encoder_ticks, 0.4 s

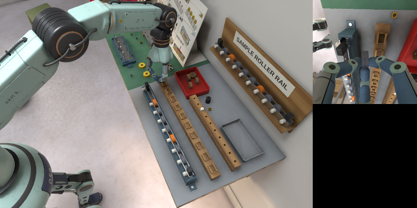R joints -18 54 51 -9 78 51, 582 168 112, -15 -17 -97, 86 -50 -5, 10, tips 0 -13 146, 13 7 146, -9 6 145. Torso joints 272. Base. Camera 363 -402 778, 19 55 -81, 92 -39 -5
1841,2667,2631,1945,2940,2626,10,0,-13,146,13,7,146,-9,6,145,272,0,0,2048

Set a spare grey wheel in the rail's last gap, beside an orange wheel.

1824,2710,2578,1873,3113,2627,0,0,-4,141,4,-3,140,-6,3,143,272,0,0,2048
